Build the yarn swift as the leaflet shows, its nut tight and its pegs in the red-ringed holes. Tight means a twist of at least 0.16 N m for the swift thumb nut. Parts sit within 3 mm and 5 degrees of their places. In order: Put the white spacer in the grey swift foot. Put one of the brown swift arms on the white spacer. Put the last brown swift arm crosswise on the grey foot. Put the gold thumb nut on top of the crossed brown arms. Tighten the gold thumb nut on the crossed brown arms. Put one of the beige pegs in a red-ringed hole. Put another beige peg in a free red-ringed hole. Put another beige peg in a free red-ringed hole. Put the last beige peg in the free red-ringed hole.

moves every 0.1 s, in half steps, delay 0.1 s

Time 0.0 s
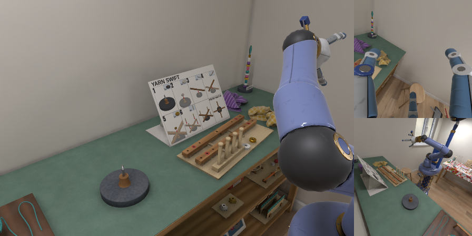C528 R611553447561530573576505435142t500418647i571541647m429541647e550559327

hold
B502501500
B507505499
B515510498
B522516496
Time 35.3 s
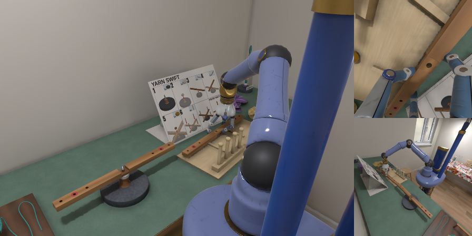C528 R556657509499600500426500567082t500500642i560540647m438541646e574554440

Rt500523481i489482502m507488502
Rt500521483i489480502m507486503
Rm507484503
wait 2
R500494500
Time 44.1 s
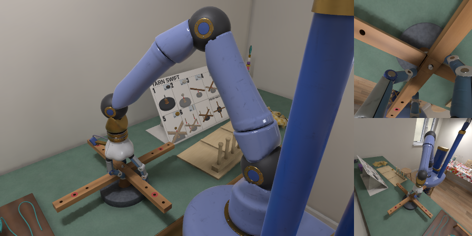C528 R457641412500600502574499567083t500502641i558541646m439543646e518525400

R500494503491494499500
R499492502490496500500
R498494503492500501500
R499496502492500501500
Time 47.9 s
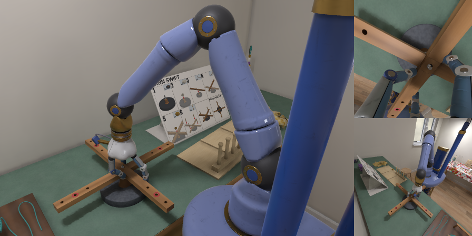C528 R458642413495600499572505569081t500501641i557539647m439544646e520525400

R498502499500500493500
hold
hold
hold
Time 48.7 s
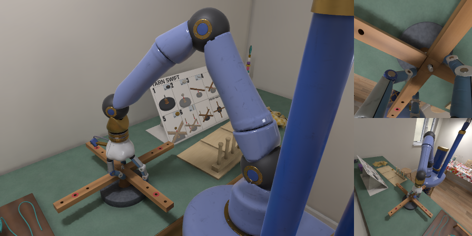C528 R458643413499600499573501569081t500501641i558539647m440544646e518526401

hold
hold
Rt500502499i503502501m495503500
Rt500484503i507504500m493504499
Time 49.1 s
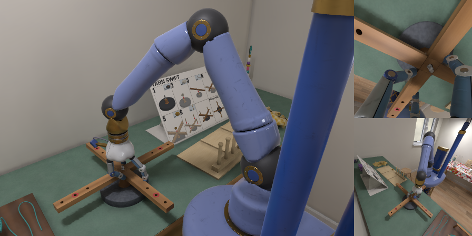C528 R458643412500600499573500569082t500501641i558540647m439544646e517526401

Rt500488499m492504499
Rt500489497i509503498m490504497
R500502500t500481503i509503498m491502498
Ri510502498m494498499
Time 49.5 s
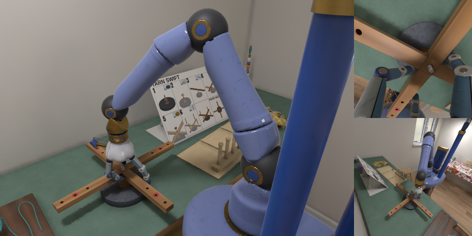C528 R458644413500600499573500569106t500486641i568544646m428550644e517526401

R500500500t500487505i508500498m497496500
Rm499496501
Rt500500501m499497500
hold
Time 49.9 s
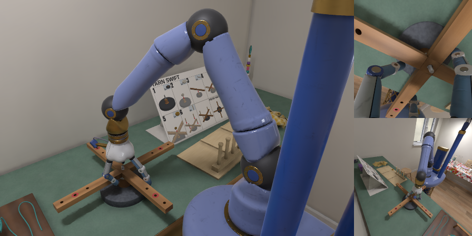C528 R458644413500600499573500569120t500473646i575545644m424545644e517526401

hold
hold
R503500502t500493500i493495503m507495503
R506494505i488492503m512492503
R506472505i486491502m515491502e520490500
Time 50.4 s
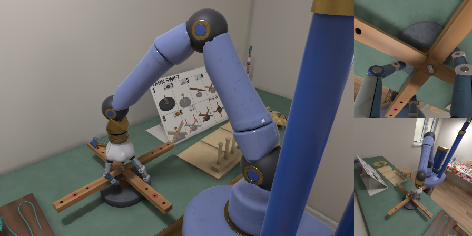C528 R458644413500600499573500569116t500470646i573542645m427542645e518526401

R506448505i489493500m512493500
R518430516503494507500t500482500i501501500m510494500
R537428531506488512500t500484500i505503500m511494500
R558450552511482515500t500493500m511493500
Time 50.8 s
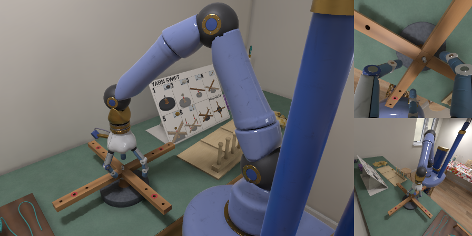C528 R461632416497600501571502571104t500458647i563536647m443533646e528520396

R575478567517476517500t500498500m511494500
R579494572520474517500t500503500m511494500
R578498569523472512500t500507500m511494500
R577500568524470505500t500499500m511494500
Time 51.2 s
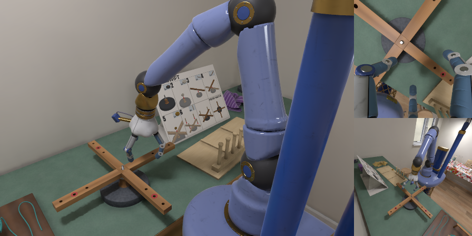C528 R476627430483598511557500582099t500454647i566538647m456525646e541515387

R577500568523470499500t500498500m510494500
R576500570520468492500t500502500m510494500
R574500568515466486500t500510500m504497500
R571498566515466483500t500511500m504497500
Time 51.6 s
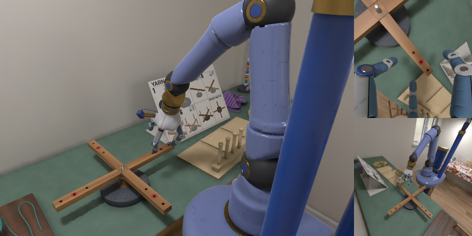C528 R492627444480596522536487592089t500457647i566538647m468519646e546514386

R569498565513466482500t500503499i492495502m506497499
R569498562513466482500t500513496i474485503m521488493
R567500561512466484500t500502500i497498500m501500500
R565500560510468483500t500501501i499500498
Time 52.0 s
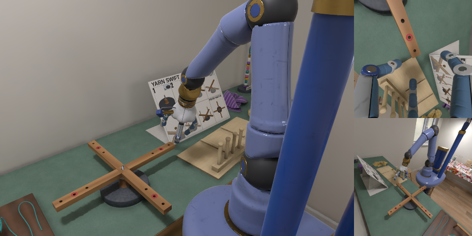C528 R507627458485596526510476597061t500469645i552530649m480512644e548514390

R565500560510468483500i501501497
R565500560510466483500i494497498e523508529
R569498558508466481500i491495499
R572498554508466481500i490494500
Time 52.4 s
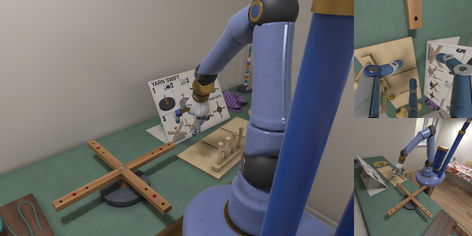C528 R521627471490595529482470594068t500467647i552530646m472516646e553516396

R572500550507466480500i489493500
R576500548507466480500i489494500
R580500546507468480500i490494500
R584498541504468481500i490494500
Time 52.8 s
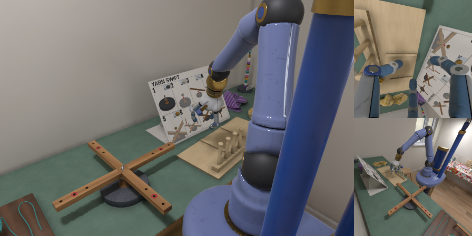C528 R537627482495595531455470584058t500467647i539523646m472517646e558518401

R589498537502468480500t500503500i494496500m503498500
R594500534500466480500t500515495i483490495m519489493
R598500529497468480500t500499500i499499500m499500500
R597502523489470485500t500499500i497499500m499500500
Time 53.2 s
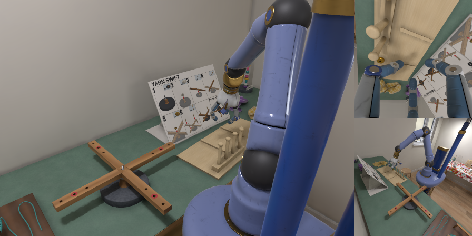C528 R557627490500595531432478570036t500475644i526515645m481512644e566521405

R595506519481472486500t500491502i503502502m490506503e557528534
R593520518474474491500t500496501e563542546
R591534517471476496500i501500501m496502501
R577558514473476500500
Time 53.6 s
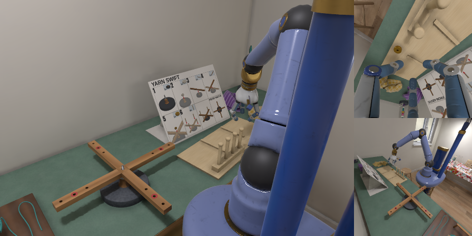C528 R577630493502599516417493556049t500467646i528516646m473516646e579529414

R559574511477480501500
R534574507484486501500
R514558505492492501500
R504532501496496499500
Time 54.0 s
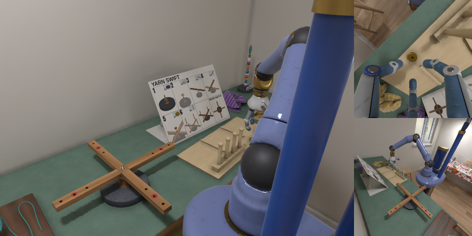C528 R587645495499600501411499545050t500467647i529516647m472516646e586542425

hold
R498500499
hold
R498502499
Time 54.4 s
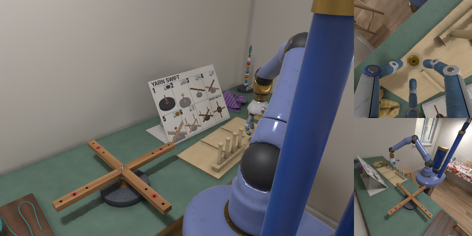C528 R588647495500600500410500544050t500467647i529516647m472516646e586542425

R497520498502500501500
R497538498
R498544499
R498538499
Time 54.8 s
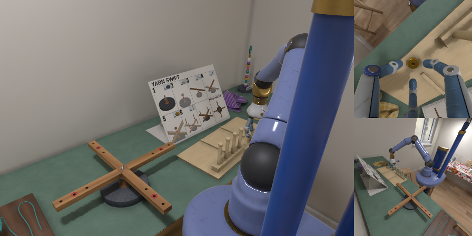C528 R587653494499600500410499544050t500467647i529516647m471516646e587545427

R498530499
R500520500
R500510500
hold
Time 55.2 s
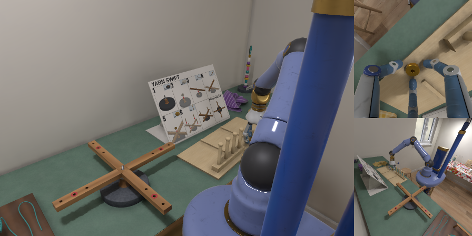C528 R587659494499600500410499544050t500467647i529516647m471516646e588547429

hold
R500500500t500503500i497499500m502499500
Rt500508500i492496500m507496500
Rt500512500i489494500m510494500
Rt500512500i489494500m510494500
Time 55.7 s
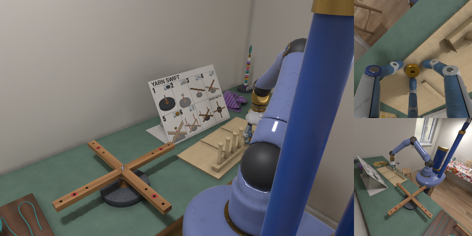C528 R587659494499600500410499544041t500472647i525515647m475514647e588547429

Rt500502499i496498499m503498499
Rt500509496i488493494m511494495
Rt500516492i479488488m521488488
Rt500521490i474485484m526486484
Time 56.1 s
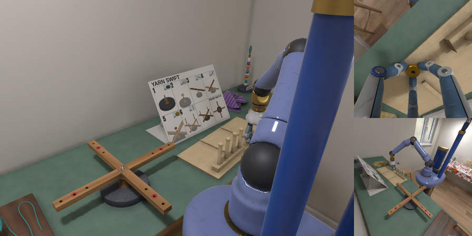C528 R587659494499600500410499544027t500479646i518511646m481511646e588547429

R500498500
R500494500
R500490500
R500478500
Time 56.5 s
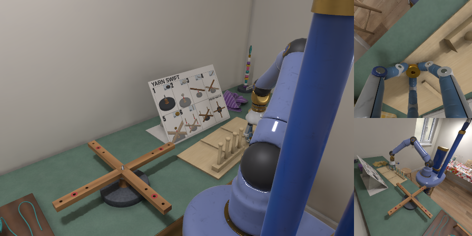C528 R587658494499600500410499544025t500480646i518510646m481510646e587547429

R500466500
R500454500
R500448500
R500466497
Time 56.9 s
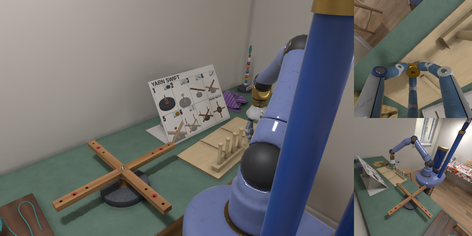C528 R587650494499600501410499544025t500480646i518510646m481510646e586542426

R500486500
hold
R500500500
hold
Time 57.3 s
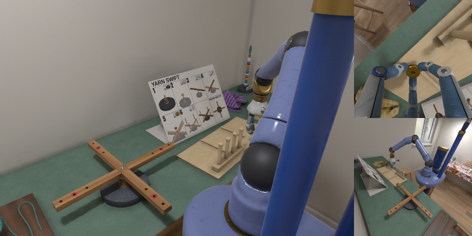C528 R587647494499600500410499544025t500480646i518510646m481510646e586542425

hold
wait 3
R497474498506496499500
R491446496510490497500
R475422490516484495500e483446445
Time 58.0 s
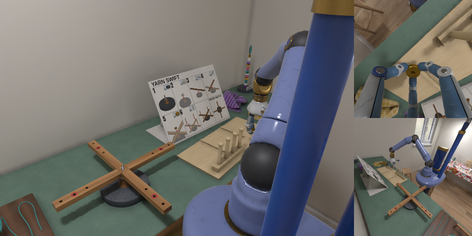C528 R587644494500600503409498542025t500480646i518510646m481510646e585538422

R459418485522480494500
R441430479525476493500
R424448475526472492500
R416470473523470492500
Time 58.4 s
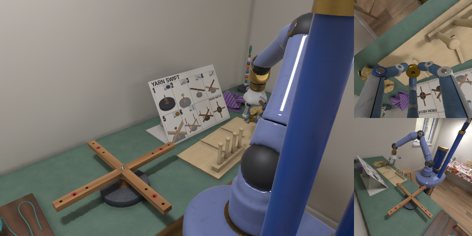C528 R577629491503598520404498527025t500480646i518510646m482510645e576525407

R411484470519468494500
R407492468512466497500
R407496465505464496500
R409498461501462496500
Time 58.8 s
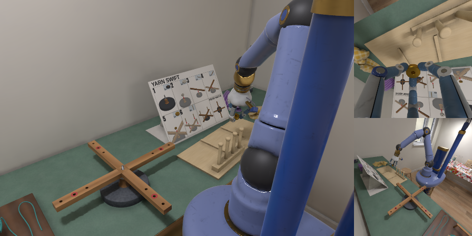C528 R558625485501595533400501503025t500480646i518510646m482510645e567518398

R415498461498460496500
R421498460498460496500
R422498458498460496500
R422498458498462496500
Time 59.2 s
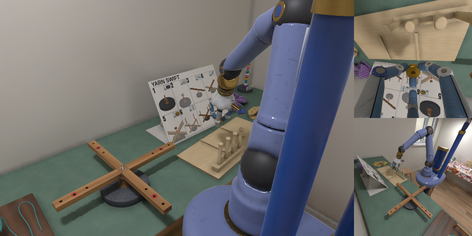C528 R539625476496595532404505474025t500480646i518510646m482510645e562516394

R425498458499462494500e488494489
R426498456499462494500
R428498456500460497500i474487485m524486485
R427498454500460497500
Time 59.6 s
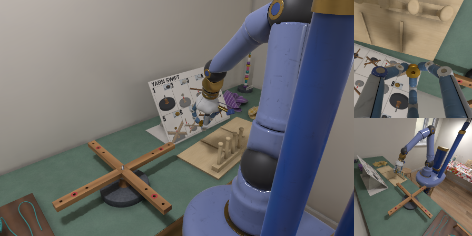C528 R523625467491595530415508448025t500480646i518510646m482510645e559515391

R427498454500462497500
R425498453500462497500
R426498452501460498500
R425498450501460498500
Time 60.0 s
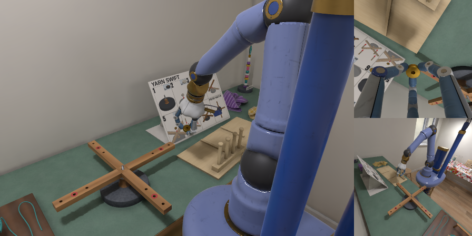C528 R507624457486595527434511426025t500480646i518510646m481510646e555514389

R423498449501462498500
R420498447500462497500
R418496446496462495500
R417496447491464491500
